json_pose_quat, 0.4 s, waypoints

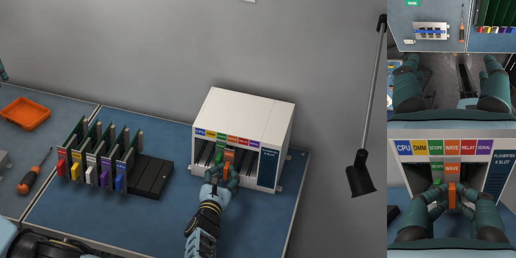R 672 -413 972, 100 -1 1, -1 -100 0, 6, tips 19 -10 130, 19 13 131, -19 12 130, -19 -10 130. L 517 196 1267, 0 0 -100, 0 -100 0, 112, tips 19 66 131, 19 -66 131, -19 -66 131, -19 66 131. Base. Camera -525 -669 2197, 72 21 -66, 30 -95 2
{"right": {"position": [0.672, -0.413, 0.972], "rotation": [0.005, 0.705, -0.002, 0.709], "gripper": 0.006, "thumb": [0.019, -0.010, 0.130], "index": [0.019, 0.013, 0.131], "middle": [-0.019, 0.012, 0.130], "ring": [-0.019, -0.010, 0.130]}, "left": {"position": [0.517, 0.196, 1.267], "rotation": [0.000, -1.000, 0.000, 0.001], "gripper": 0.112, "thumb": [0.019, 0.066, 0.131], "index": [0.019, -0.066, 0.131], "middle": [-0.019, -0.066, 0.131], "ring": [-0.019, 0.066, 0.131]}, "base": [0.000, 0.000, 0.000]}

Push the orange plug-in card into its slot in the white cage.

{"right": {"position": [0.658, -0.413, 0.972], "rotation": [-0.004, 0.706, 0.001, 0.708], "gripper": 0.016, "thumb": [0.019, -0.015, 0.130], "index": [0.019, 0.017, 0.131], "middle": [-0.019, 0.017, 0.130], "ring": [-0.019, -0.015, 0.131]}, "left": {"position": [0.516, 0.195, 1.268], "rotation": [0.000, -1.000, 0.000, 0.000]}, "base": [0.001, 0.000, 0.001]}
